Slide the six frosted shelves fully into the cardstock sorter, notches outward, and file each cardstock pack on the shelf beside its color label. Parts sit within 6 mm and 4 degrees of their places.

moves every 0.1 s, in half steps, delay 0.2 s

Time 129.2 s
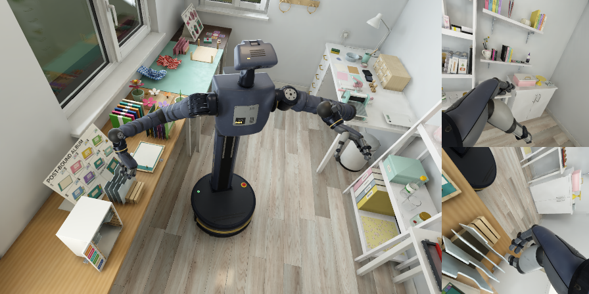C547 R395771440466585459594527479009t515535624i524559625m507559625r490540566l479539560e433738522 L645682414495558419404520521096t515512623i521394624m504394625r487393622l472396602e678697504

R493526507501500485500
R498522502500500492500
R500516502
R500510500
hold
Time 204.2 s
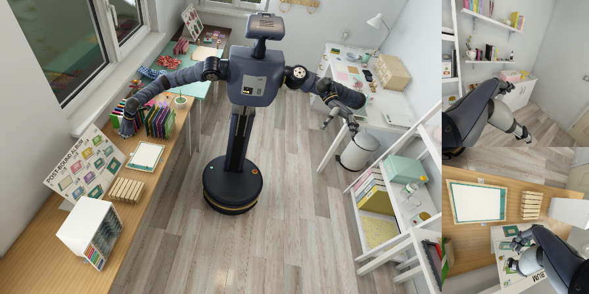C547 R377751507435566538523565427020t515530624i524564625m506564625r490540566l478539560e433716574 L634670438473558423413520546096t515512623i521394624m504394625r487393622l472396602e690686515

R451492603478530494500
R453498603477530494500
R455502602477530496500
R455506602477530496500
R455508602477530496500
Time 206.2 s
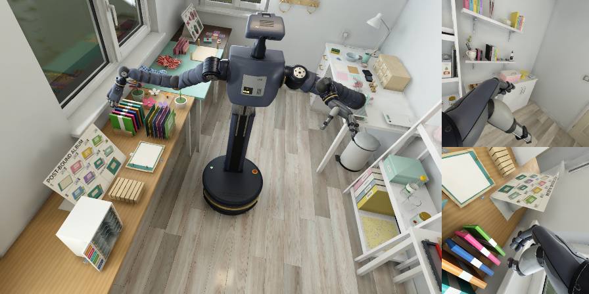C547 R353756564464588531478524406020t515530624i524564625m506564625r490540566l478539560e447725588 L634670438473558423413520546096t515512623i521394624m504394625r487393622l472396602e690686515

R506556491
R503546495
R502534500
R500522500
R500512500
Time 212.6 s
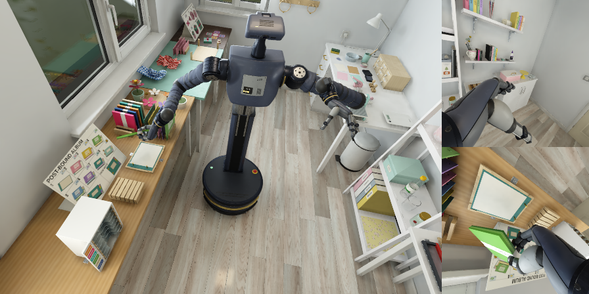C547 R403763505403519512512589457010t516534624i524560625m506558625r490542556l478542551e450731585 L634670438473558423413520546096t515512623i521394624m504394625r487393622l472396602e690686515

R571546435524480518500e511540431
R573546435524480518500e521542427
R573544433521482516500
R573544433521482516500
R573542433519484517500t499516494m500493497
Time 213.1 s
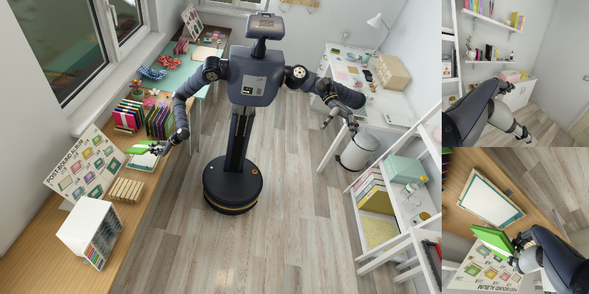C547 R422775487400502496503598479010t516534624i524560625m506558625r490542556l478542551e454741566 L634670438473558423413520546096t515512623i521394624m504394625r487393622l472396602e690686515

R573540433518484517500
R575538433515486515500
R575536433515486515500
R575534433515488513500
R574532431513488514500
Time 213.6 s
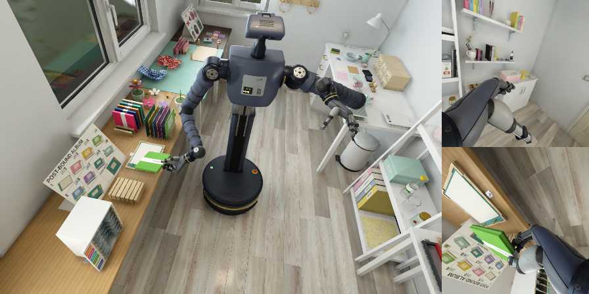C547 R440785470402490483491599493010t516534624i524560625m507558625r490542556l478542551e463749550 L634670438473558423413520546096t515512623i521394624m504394625r487393622l472396602e690686515

R574526431511490512500
R569522436509490513500
R559516446506492509500
R543508461503496506500
R526502477503498504500
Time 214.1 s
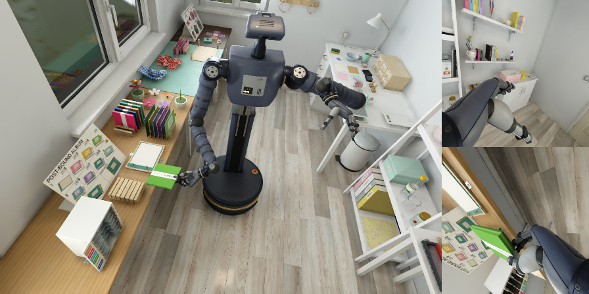C547 R459792451406480473478598502010t516534624i524560625m507558625r490542556l478542551e480752530 L634671438473558423413520546096t515512623i521394624m504394625r487393622l472396602e690686515

R510500490
R502500498
hold
Rt498517494
hold
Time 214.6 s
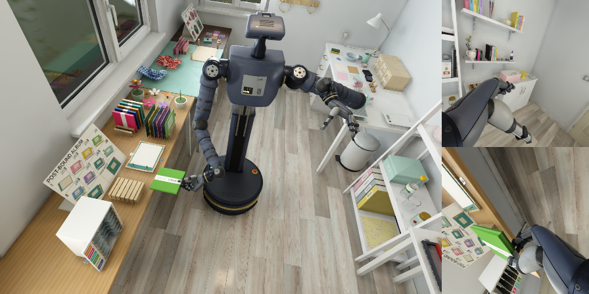C547 R464793447407479471477597503010t516534624i524560625m507558625r490542556l478542551e487752523 L634670438473558423413520546096t515512623i521394624m504394625r487393622l472396602e690686515

hold
B505500500
R500498500500500502500 B515500499
R500500498 B526500498
B536500498
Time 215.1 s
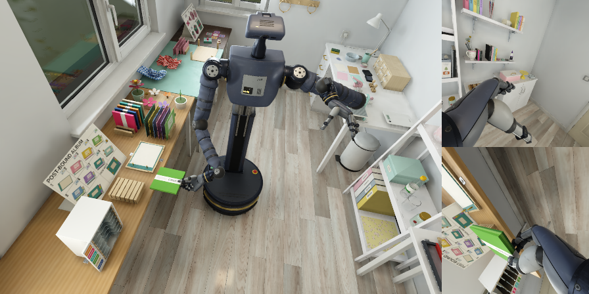C547 R464792445407478471477597503010t516534624i524560625m507558625r490542556l478542551e487752521 L633670436472557423414520546096t515512623i521394624m504394625r487393622l472396602e690686512

B544500498
B552500497
B559500496
B564500495
B566500494
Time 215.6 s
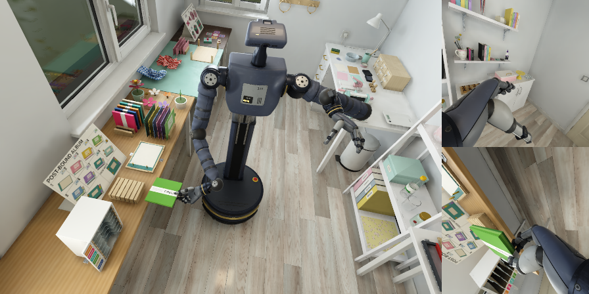C547 R461792424406478472477597504010t515534624i524560625m507558625r490542556l478542551e485752503 L631670413472558423414520547096t515512623i521394624m504394625r487393622l472396602e688686493

B568500494
B568500494
B566500494
B561500494
B556500495
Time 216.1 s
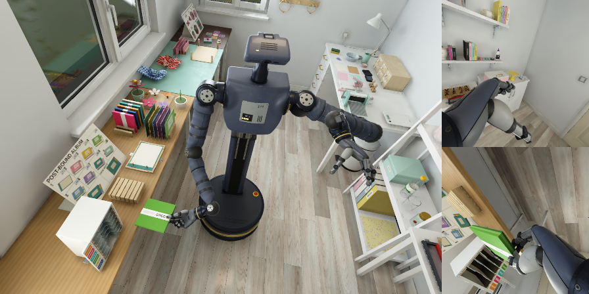C547 R456793390406479474477597504010t516534624i524560625m507558625r490542556l478542551e481752469 L625671375470558424415520549096t515512623i521394624m504394625r487393622l472396602e684686455

B549500496
B541500496
B531500497
B521500498
B510500499
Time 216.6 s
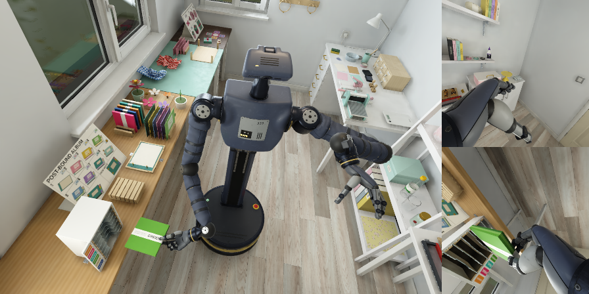C547 R451793365405479476477597505010t516534624i524560625m507558625r490542556l478542551e478752442 L620671347469558425416520550096t515512623i521394624m504394625r487393622l472396602e681686424

hold
hold
hold
hold
hold
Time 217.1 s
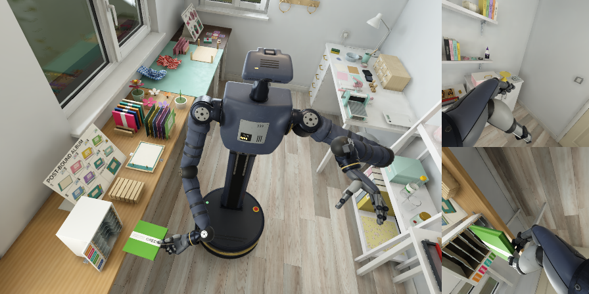C547 R451792362405478476477597505010t515534624i524560625m507558625r490542556l478542551e477752437 L620670344469558425416520550096t515512623i521394624m504394625r487393622l472396602e680686418

hold
hold
R480496504500496502500
R458496504501494504500
R442496507503492506500
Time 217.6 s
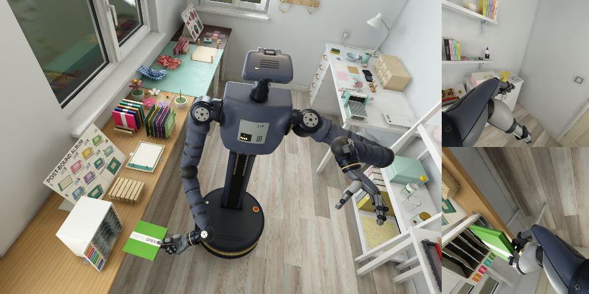C547 R450793362405479476477597505010t515534624i524560625m507558625r490542556l478542551e477752437 L620670344469558425416520550096t515512623i521394624m504394625r487393622l472396602e680686418

R438496506503492506500
R438496506503492504500
R444496507503492504500
R458496506501494504500
R472498503
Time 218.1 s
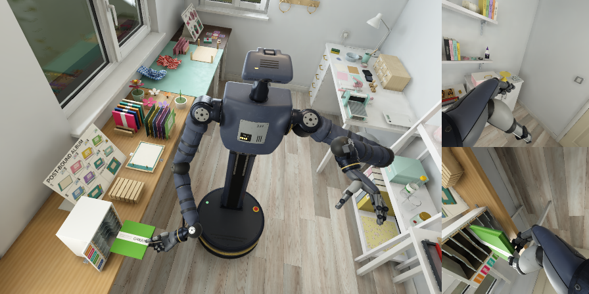C547 R434792363408476468473596505010t515534624i524560625m507558625r490542556l478542551e465750443 L620670344469558425416520550096t515512623i521394624m504394625r487393622l472396602e680686418

R484498503500498502500
R490498502
hold
hold
hold
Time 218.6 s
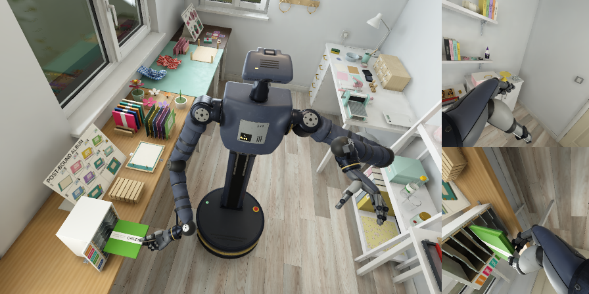C547 R429792363409475466472596505010t515534624i524560625m507558625r490542556l478542551e462749444 L620671344469558425416520550096t515512623i521394624m504394625r487393622l472396602e680686418

R500498502
R499498504
R495498505
R493498503
hold
hold
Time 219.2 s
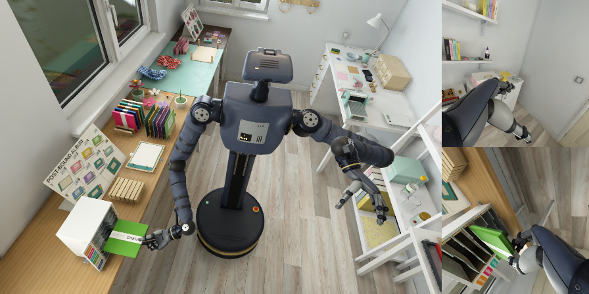C547 R429791364409475466472596505010t515534624i524560625m507558625r490542556l478542551e462749445 L620670344469558425416520550096t515512623i521394624m504394625r487393622l472396602e680686418

hold
R498498500
R494498501500500502500
R490498502
R488500502
R488500502
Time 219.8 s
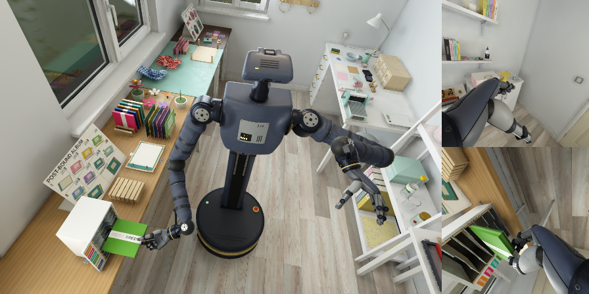C547 R428791364409475466472596505010t515534624i524560625m507558625r490542556l478542551e461749445 L620670344469558425416520550096t515512623i521394624m504394625r487393622l472396602e680686418

R488498502
R490498502
R490498502
R490498502
hold
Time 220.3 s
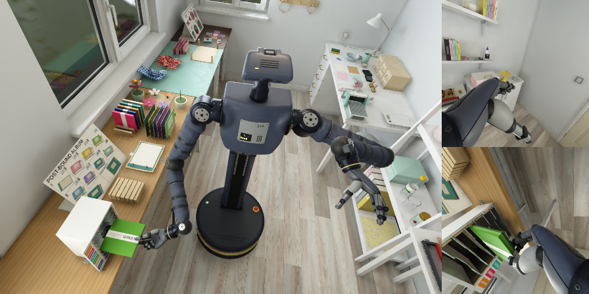C547 R425791365409475466472596505010t515534624i524560625m507558625r490542556l478542551e460749446 L620670344469558425416520550096t515512623i521394624m504394625r487393622l472396602e680686418

hold
hold
R483500505
R461500508
R445502511
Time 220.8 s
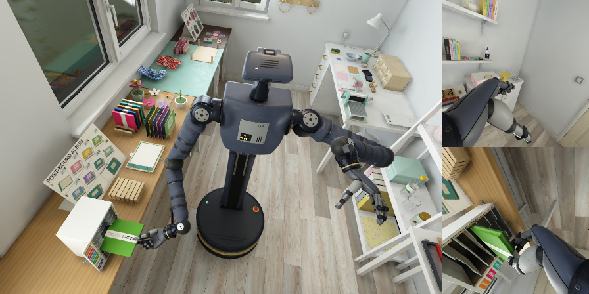C547 R423791365409475466472596505010t515534624i524560625m507558625r490542556l478542551e459748446 L620670344469558425416520550096t515512623i521394624m504394625r487393622l472396602e680686418

R439502512
R440504514
R439502512
R441500511
R441500511
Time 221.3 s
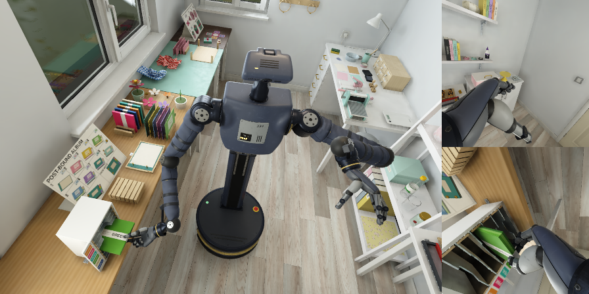C547 R408793368409475466472596505010t515534624i524560625m507558625r490542556l478542551e452745449 L620670344469558425416520550096t515512623i521394624m504394625r487393622l472396602e680686418

R445502511
R453502509
R465500507
R478500504
R491500504
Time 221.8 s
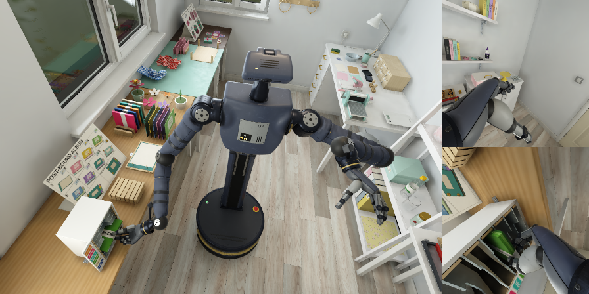C547 R395793370409475466471596505010t515534624i524560625m507558625r490542556l478542551e447743450 L620670344469558425416520550096t515512623i521394624m504394625r487393622l472396602e680686418

hold
Ri499493498m499494498
hold
Rt499514495i499494498m499496498
R498500500t500505499i500498500m500498500
Rt500499500i500501500m501501500
Rt500498500i500502500m501503500
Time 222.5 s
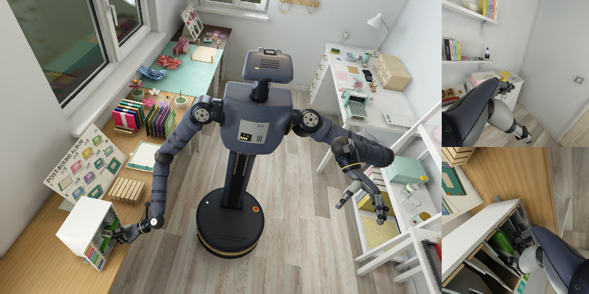C547 R392793371409475466472596505012t515532624i524560625m506558625r490542556l478542551e446742450 L620671344469558425416520550096t515512623i521394624m504394625r487393622l472396602e680686418

Rt500497500i500503500m501504500
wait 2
Rm500502500r500498502l500499501
Rm499502500r500498506l501498505
Ri500501500m499502500r500500505l500498504
R504500499r500500503l501498504
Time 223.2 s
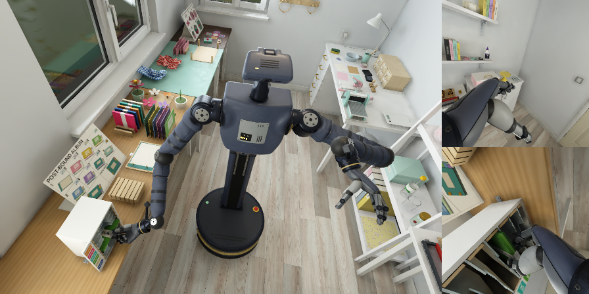C547 R392793371410474466471596505019t515529624i524563625m507563625r490541557l478541551e446742450 L620670344469558425416520550096t515512623i521394624m504394625r487393622l472396602e680686418

R518500497r500500502l500499504
R535500493r500500502l501499504
R553500492r500500503l500500503
R565500489
R573500486r500500502l500500501
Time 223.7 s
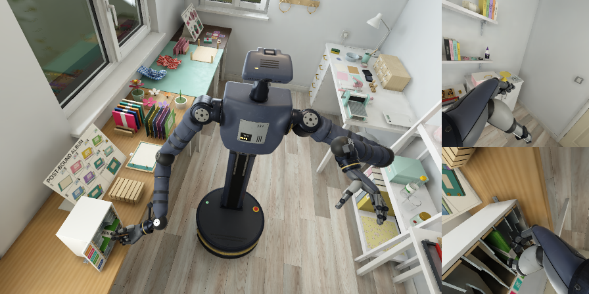C547 R397793370409475466471596505020t515529624i524564625m506564625r490541563l479539558e448743450 L620670344469558425416520550096t515512623i521394624m504394625r487393622l472396602e680686418

R579500485
R579498485r500499501
R571498486r500499501
R555500489
R539500492
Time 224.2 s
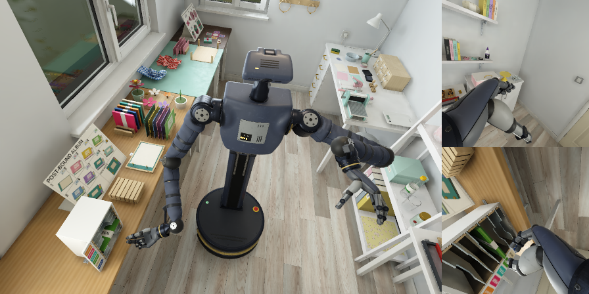C547 R417793366410475466471596505020t515529624i524564625m506564625r490540565l478539560e456747447 L620670344469558425416520550096t515512623i521394624m504394625r487393622l472396602e680686418

R522500496
hold
hold
hold
hold
hold
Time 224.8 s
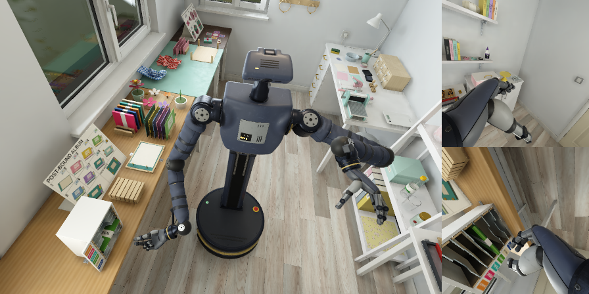C547 R424793365410474466471596505020t515529624i524564625m506564625r490540566l478539560e460749445 L620670344469558425416520550096t515512623i521394624m504394625r487393622l472396602e680686418

B495500500
B485500501
B474500502
B465500503
B456500504
B448500504
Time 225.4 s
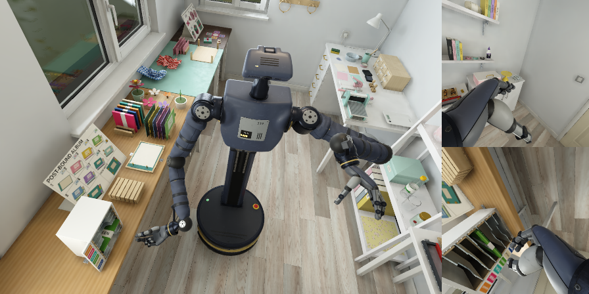C547 R425793374410474466471596505020t515529624i524564625m506564625r490540566l478539560e461749455 L621671353469558425416520550096t515512623i521394624m504394625r487393622l472396602e681686429

B441500505
B437500505
B433500505
B431500506
B431499506
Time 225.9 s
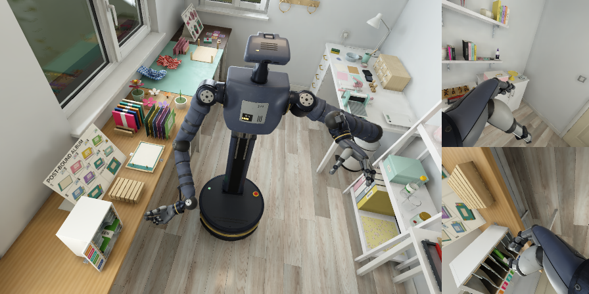C547 R430793400410474464471596504020t515529624i524564625m506564625r490540566l478539560e464749478 L626671382470558424415520549096t515512623i521394624m504394625r487393622l472396602e684686455

B434499506
B437500503
B442500502
B448500504
B456500504
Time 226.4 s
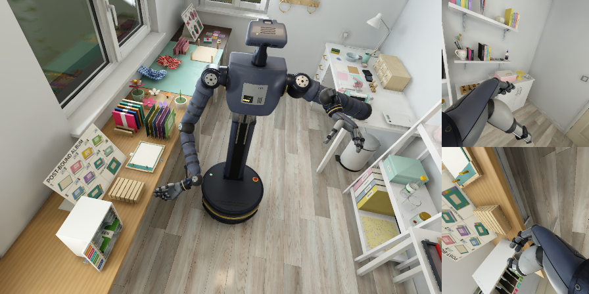C547 R435793437411474463471596504020t515529624i524564625m506564625r490540566l478539560e468749518 L632670423471558423414520547096t515512623i521394624m504394625r487393622l472396602e689686499

B465500503
B476500502
B486500501
hold
hold
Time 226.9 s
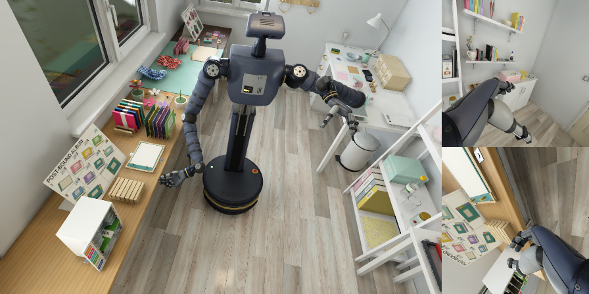C547 R438793452411474462471596503020t515529624i524564625m506564625r490540566l478539560e470749533 L634670441472557423414520546096t515512623i521394624m504394625r487393622l472396602e690686516

hold
hold
hold
hold
hold
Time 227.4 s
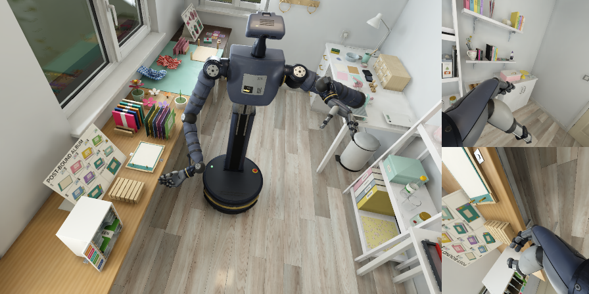C547 R437793452411474462471596503020t515529624i524564625m506564625r490540566l478539560e470749534 L634671440472558423414520546096t515512623i521394624m504394625r487393622l472396602e690686517

hold
R493490507495504497500
R485478517491510494500
R475466529486516489500
R469460539481522485500
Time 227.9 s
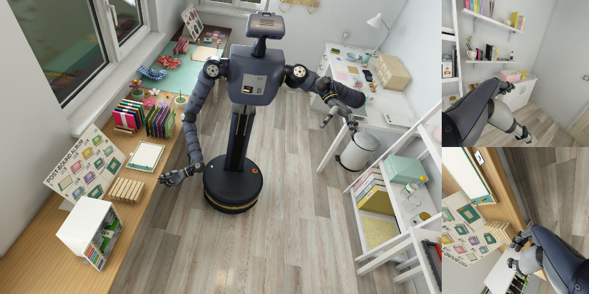C547 R436792453410475464473596502020t515529624i524564625m506564625r490540566l478539560e469749535 L634671440472558423414520546096t515512623i521394624m504394625r487393622l472396602e690686517

R460454544479524484500
R456452547477526484500
R455450551476526482500
R453450554476526482500
R450448558476526482500
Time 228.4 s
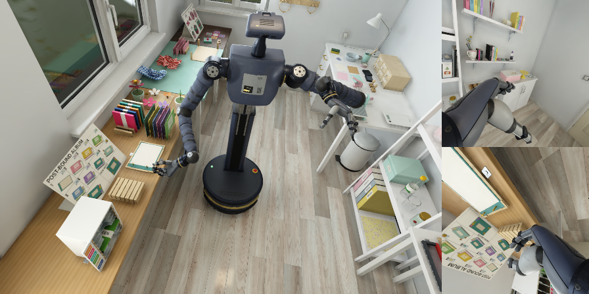C547 R425779467401486490487598486020t515529624i524564625m506564625r490540566l478539560e460746546 L634671440472558423414520546096t515512623i521394624m504394625r487393622l472396602e690686517

R449450561478526482500
R449450561478526482500
R447452563476526482500
R446454567476526482500
R444456570476524482500
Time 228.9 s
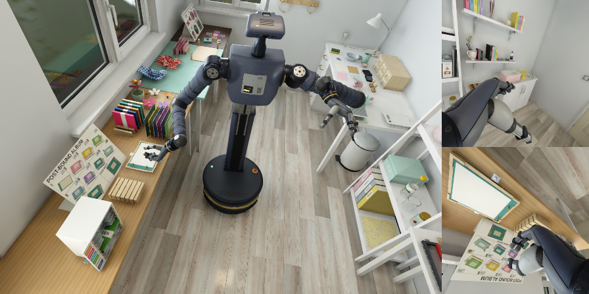C547 R413768482401502513498595468020t515529624i524564625m506564625r490540566l478539560e454742556 L634670440472558423414520546096t515512623i521394624m504394625r487393622l472396602e690686517

R443458572476524482500
R441462575476524482500e504490554
R441466576476524480500e512496551
R442470580476524480500e515498546
R442476580474524483500
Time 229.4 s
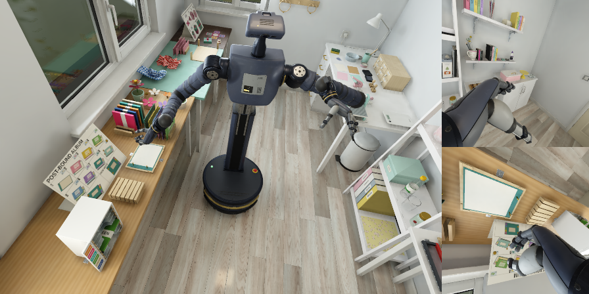C547 R396757504409527532506584445020t515529624i524564625m506564625r490540566l478539560e451738574 L634670440472558423414520546096t515512623i521394624m504394625r487393622l472396602e691686517

R441480583475524485500
R441486585474524483500
R443492584474524483500
R445498584475524485500
R445504584475524485500
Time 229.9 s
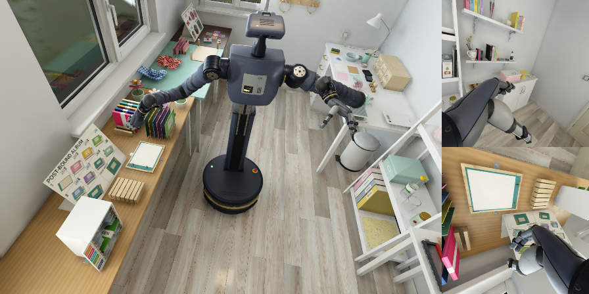C547 R381753527424551541504567425020t515529624i524564625m506564625r490540566l478539560e456738584 L634670440472558423414520546096t515512623i521394624m504394625r487393622l472396602e690686517

R447510584475524485500
R449516583475522485500
R448522581475522485500e500500498
R450526581475524485500
R454532578473524485500
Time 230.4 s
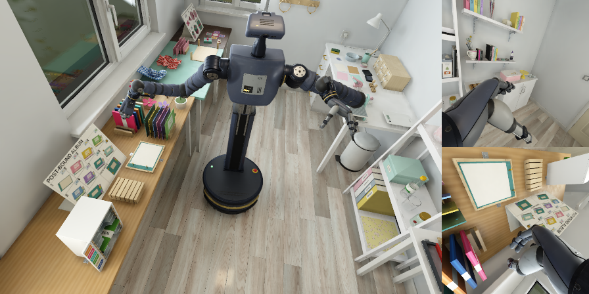C547 R369756547441569541496549413020t515529624i524564625m506564625r490540566l478539560e458738586 L634670440472558423414520546096t515512623i521394624m504394625r487393622l472396602e690686517

R458536575475524486500
R463536564479522488500
R469534553482518489500
R481528536488512492500
R488520523493508497500
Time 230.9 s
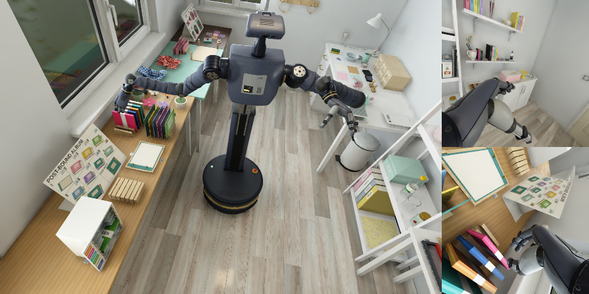C547 R359766567460585534482529406020t515529624i524564625m506564625r490540566l478539560e455736585 L634670440472558423414520546096t515512623i521394624m504394625r487393622l472396602e691686517

R494514511496504499500
R497510505
hold
hold
hold
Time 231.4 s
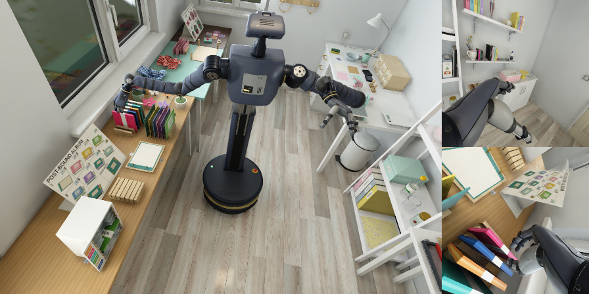C547 R356771571464588531478524405020t515529624i524564625m506564625r490540566l478539560e452734584 L634670440472558423414520546096t515512623i521394624m504394625r487393622l472396602e691686517

R502510498
R501524494
R499536496
R500542498
R500542500
R500534500
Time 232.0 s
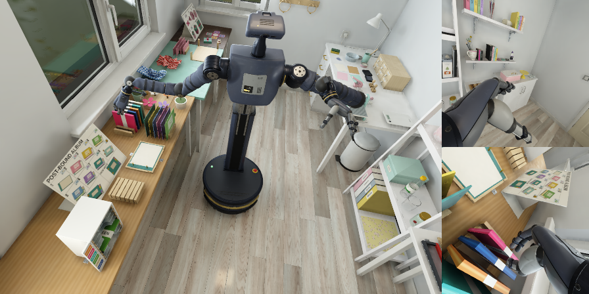C547 R356776570464588531478524406020t515529624i524564625m506564625r490540566l478539560e453736583 L634670440472558423414520546096t515512623i521394624m504394625r487393622l472396602e690686517

R500520500
hold
hold
hold
Rt500505500i500495500m500495500
